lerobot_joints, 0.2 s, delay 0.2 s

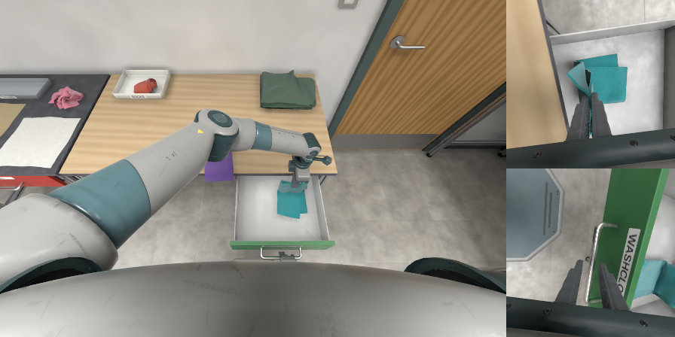R joints 7 32 -95 112 -24 -82 8, 218 -116 717, 47 0 -88, 88 1 47, 30. L joints 64 -16 -117 53 84 -61 -14, 511 -181 797, -6 0 -100, -100 0 6, 5. Torso joints 901. Base. Head 0 60. Camera 121 -2 1610, 50 0 -87, 0 -100 0
{"right_j1.pos": 6.9, "right_j2.pos": 32.2, "right_j3.pos": -95.2, "right_j4.pos": 112.2, "right_j5.pos": -24.0, "right_j6.pos": -82.5, "right_j7.pos": 7.8, "right_grip.pos": 23, "left_j1.pos": 64.4, "left_j2.pos": -15.8, "left_j3.pos": -117.2, "left_j4.pos": 52.8, "left_j5.pos": 84.0, "left_j6.pos": -61.2, "left_j7.pos": -14.5, "left_grip.pos": 4, "t1.pos": 901.3, "forward.pos": 0.0, "left.pos": 0.0, "turn_left.pos": 0.0, "pan.pos": 0.1, "tilt.pos": 59.9}

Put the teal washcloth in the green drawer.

{"right_j1.pos": 5.5, "right_j2.pos": 33.7, "right_j3.pos": -95.3, "right_j4.pos": 119.0, "right_j5.pos": -25.3, "right_j6.pos": -87.6, "right_j7.pos": 6.2, "right_grip.pos": 26, "left_j1.pos": 64.4, "left_j2.pos": -15.8, "left_j3.pos": -117.2, "left_j4.pos": 52.8, "left_j5.pos": 83.9, "left_j6.pos": -61.2, "left_j7.pos": -14.4, "left_grip.pos": 0, "t1.pos": 901.3, "forward.pos": 0.0, "left.pos": 0.0, "turn_left.pos": 0.0, "pan.pos": 0.1, "tilt.pos": 59.8}
